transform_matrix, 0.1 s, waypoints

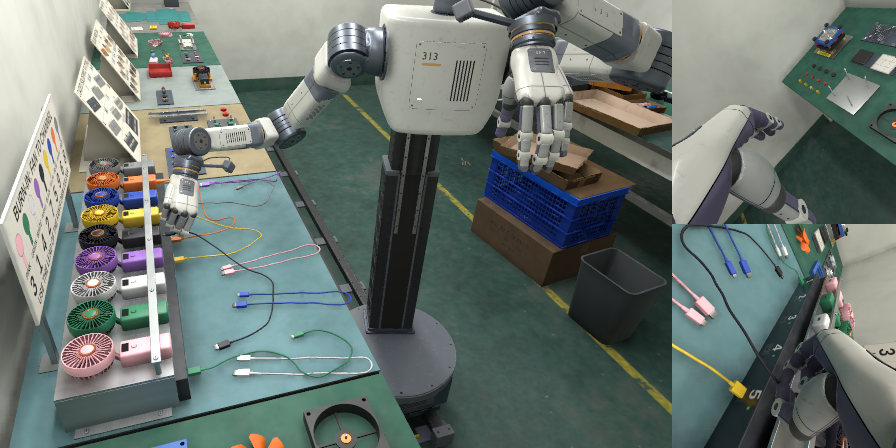R 263 -625 99, 11 -39 -91, 95 31 -2, 0, tips 18 40 106, 19 52 108, 7 44 63, -10 43 57, -22 42 52. L 607 -16 498, 0 0 -100, -100 0 0, 96, tips 15 12 123, 21 -106 124, 4 -106 125, -13 -107 122, -28 -104 102. Base. Camera 1285 -321 791, -84 6 -54, 4 100 5
right matrix: -0.288 0.952 0.107 0.263 0.867 0.307 -0.392 -0.625 -0.406 -0.020 -0.914 0.099; gripper: 0.000; thumb: 0.018 0.040 0.106; index: 0.019 0.052 0.108; middle: 0.007 0.044 0.063; ring: -0.010 0.043 0.057; little: -0.022 0.042 0.052
left matrix: 0.001 -1.000 -0.001 0.607 -1.000 -0.001 0.000 -0.016 0.000 0.001 -1.000 0.498; gripper: 0.096; thumb: 0.015 0.012 0.123; index: 0.021 -0.106 0.124; middle: 0.004 -0.106 0.125; ring: -0.013 -0.107 0.122; little: -0.028 -0.104 0.102
base: 0.000 0.000 0.000

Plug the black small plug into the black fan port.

right matrix: -0.291 0.951 0.106 0.260 0.867 0.309 -0.392 -0.629 -0.405 -0.022 -0.914 0.099; thumb: 0.018 0.044 0.104; index: 0.020 0.047 0.105; middle: 0.007 0.045 0.063; ring: -0.010 0.043 0.056; little: -0.021 0.041 0.051
left matrix: 0.001 -1.000 -0.001 0.607 -1.000 -0.001 0.000 -0.015 0.000 0.001 -1.000 0.497
base: 0.000 0.000 -0.001
